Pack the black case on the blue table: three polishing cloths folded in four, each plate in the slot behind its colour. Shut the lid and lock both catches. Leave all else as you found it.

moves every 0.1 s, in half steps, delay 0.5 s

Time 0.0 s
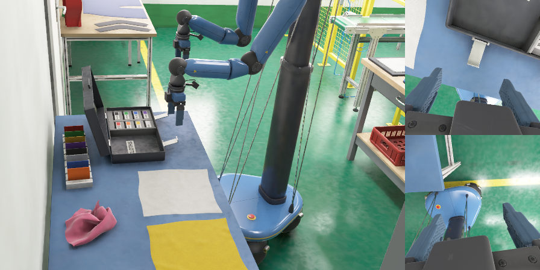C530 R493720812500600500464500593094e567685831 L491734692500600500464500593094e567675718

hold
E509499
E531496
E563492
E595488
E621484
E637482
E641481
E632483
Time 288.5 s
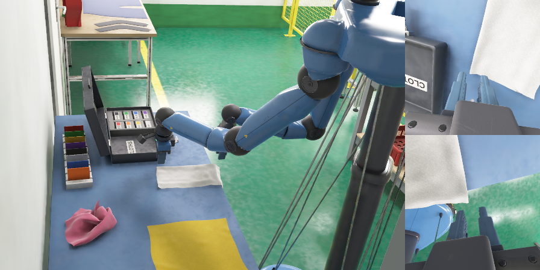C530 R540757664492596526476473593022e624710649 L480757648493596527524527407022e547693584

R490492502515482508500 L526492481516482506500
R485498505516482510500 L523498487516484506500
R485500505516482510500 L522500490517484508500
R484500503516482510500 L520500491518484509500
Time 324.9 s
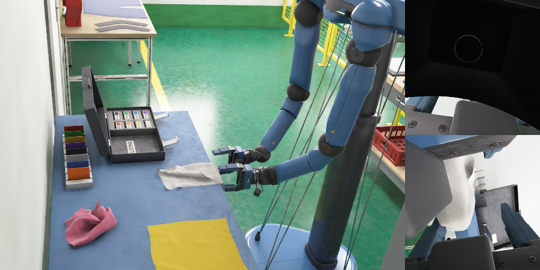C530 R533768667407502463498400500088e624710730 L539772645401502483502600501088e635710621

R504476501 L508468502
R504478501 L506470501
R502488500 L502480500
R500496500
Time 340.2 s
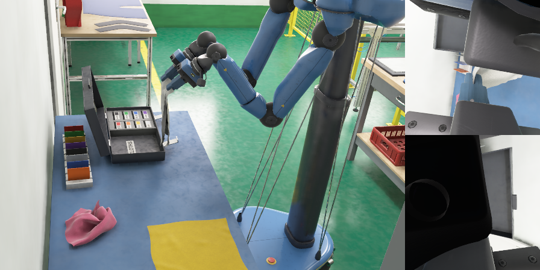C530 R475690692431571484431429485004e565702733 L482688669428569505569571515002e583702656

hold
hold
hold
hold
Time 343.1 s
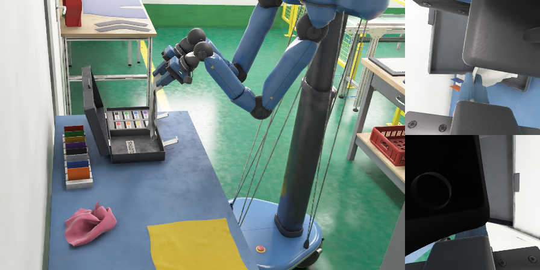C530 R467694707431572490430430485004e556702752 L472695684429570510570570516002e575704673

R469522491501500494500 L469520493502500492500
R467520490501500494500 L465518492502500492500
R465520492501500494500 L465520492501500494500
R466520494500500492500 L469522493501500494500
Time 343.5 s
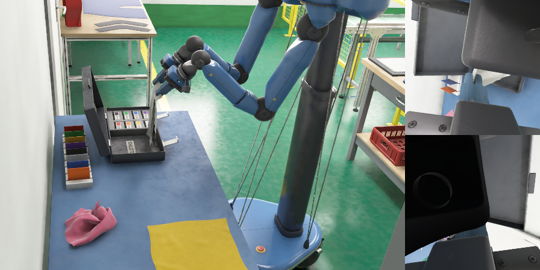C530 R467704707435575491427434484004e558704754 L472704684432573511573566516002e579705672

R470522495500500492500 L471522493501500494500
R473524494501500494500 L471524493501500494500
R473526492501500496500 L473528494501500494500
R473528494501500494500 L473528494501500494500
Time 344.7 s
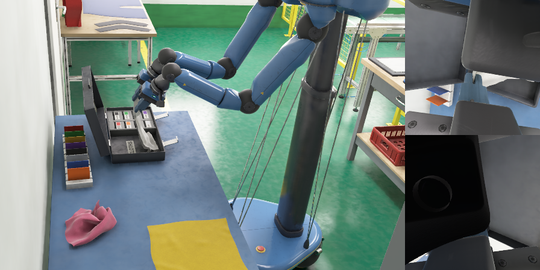C530 R447721703446584494418446482004e544695748 L451722679444581514582554518002e562697670

R477530495501500496500 L476530497
R479530495499500496500 L477530495501500496500
R482526496 L482526496
R486518497500498498500 L488516497500500498500
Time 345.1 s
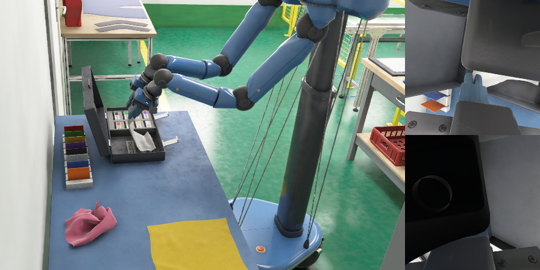C530 R441729701449586494416449482004e539692746 L446729678446583515584551518002e557693670

R494506499 L494508499
R500500500
hold
hold
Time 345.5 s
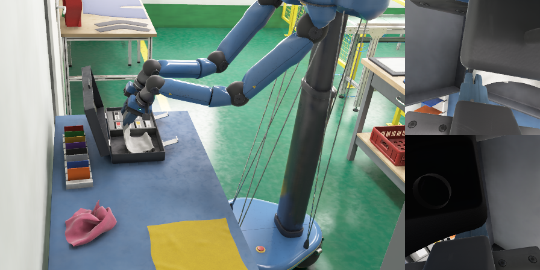C530 R436736700452588495414452482004e533687744 L440736677449585516586548519002e551689669

hold
hold
hold
L500500502
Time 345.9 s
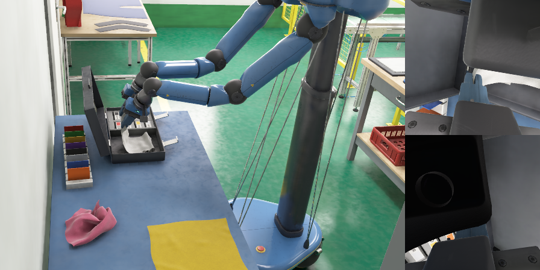C530 R434737700453588494414453481004e531685743 L439738677450585516586547519002e549687669

hold
hold
L502498500
hold
hold
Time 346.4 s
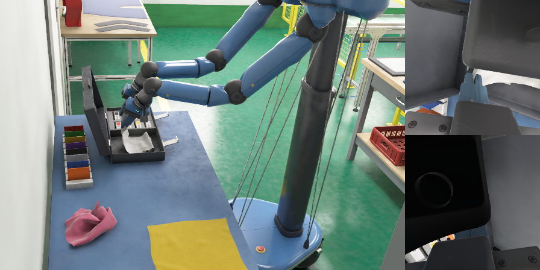C530 R434737700453588494414453481004e531685743 L439738677450585516586547519002e549687669

hold
hold
hold
hold
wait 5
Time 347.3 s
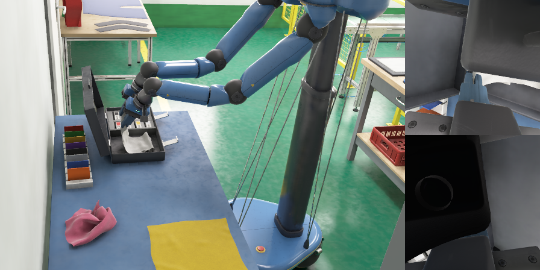C530 R434737700453588494414453481004e531685743 L439738677450585516586547519002e549687669

hold
hold
hold
hold
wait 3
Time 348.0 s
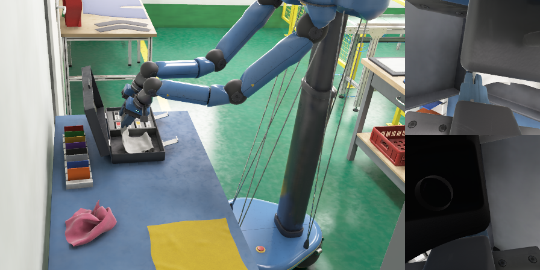C530 R434737700453588494414453481004e531685743 L439738677450585516586547519002e549687669

hold
hold
hold
hold
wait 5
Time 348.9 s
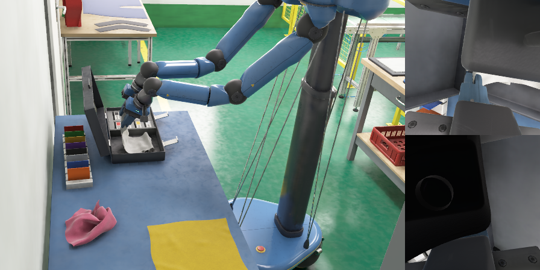C530 R434737700453588495414453481004e531685743 L439738677450585516586547519002e549687669

hold
hold
hold
hold
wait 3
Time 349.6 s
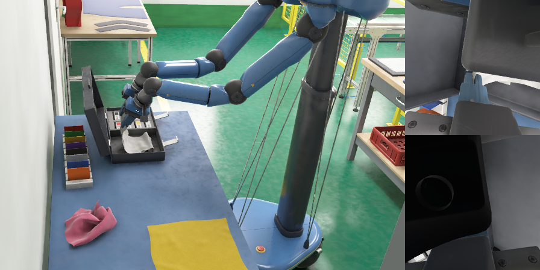C530 R434737700453588495414453481004e531685743 L439738677450585516586547519002e549687669

hold
hold
hold
hold
hold
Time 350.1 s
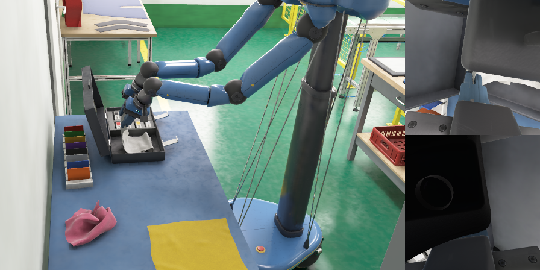C530 R434737700453588494414453481004e531685743 L439738677450585516586547519002e549687669

hold
hold
hold
hold
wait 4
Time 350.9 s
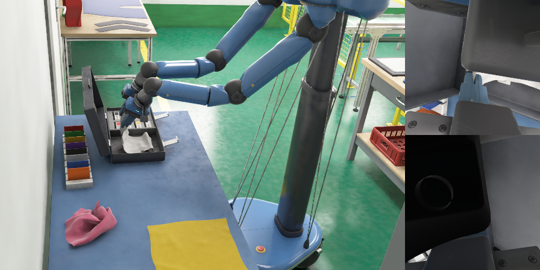C530 R434737700453588494414453481004e531685743 L439738677450585516586547519002e549687669

hold
hold
hold
hold
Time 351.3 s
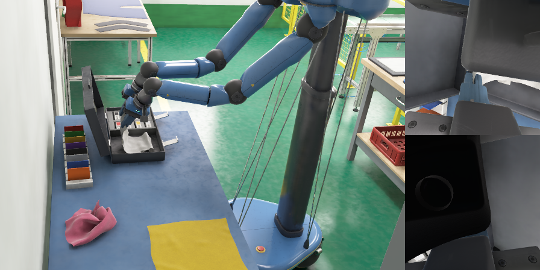C530 R434737700453588494414453481004e531685743 L439738677450585516586547519002e549687669

hold
hold
hold
hold
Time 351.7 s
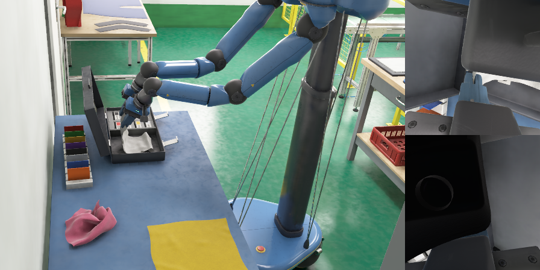C530 R434737700453588495414453481004e531685743 L439738677450585516586547519002e549687669

hold
hold
hold
hold
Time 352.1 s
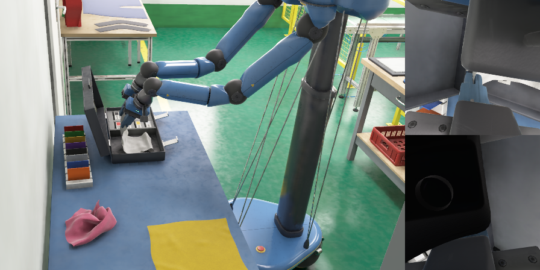C530 R434737700453588494414453481004e531685743 L439738677450585516586547519002e549687669

hold
hold
hold
hold
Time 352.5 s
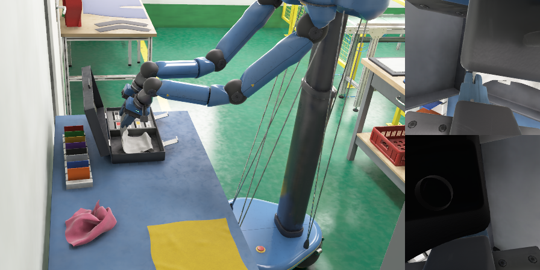C530 R434737700453588494414453481004e531685743 L439738677450585516586547519002e549687669

hold
hold
hold
hold
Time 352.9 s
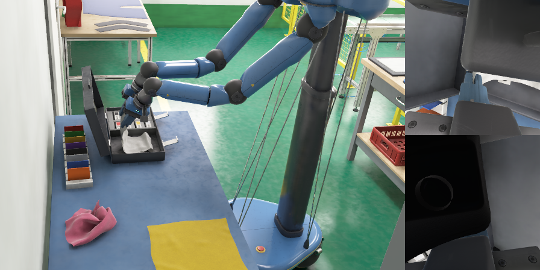C530 R434737700453588495414453481004e531685743 L439738677450585516586547519002e549687669

hold
hold
hold
hold
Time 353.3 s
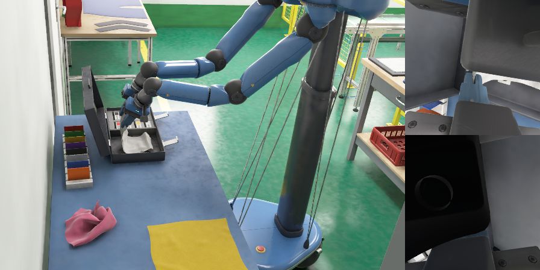C530 R434737700453588494414453481004e531685743 L439738677450585516586547519002e549687669

hold
hold
hold
hold
hold
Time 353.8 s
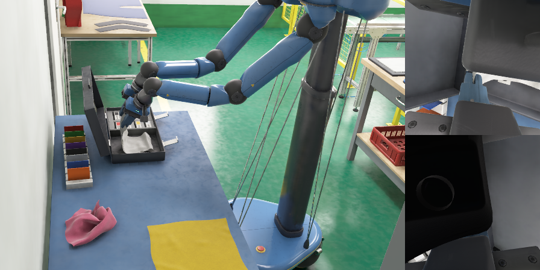C530 R434737700453588494414453480004e531685743 L439738677450585516586547519002e549687669

hold
hold
hold
hold
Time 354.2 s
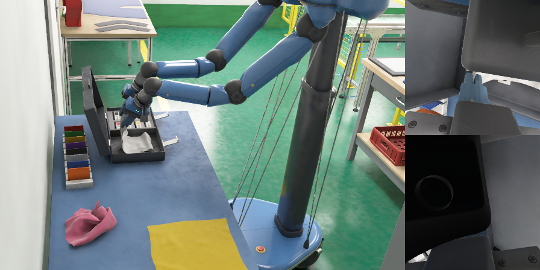C530 R434737700453588495414453481004e531685743 L439738677450585516586547519002e549687669

hold
hold
hold
hold
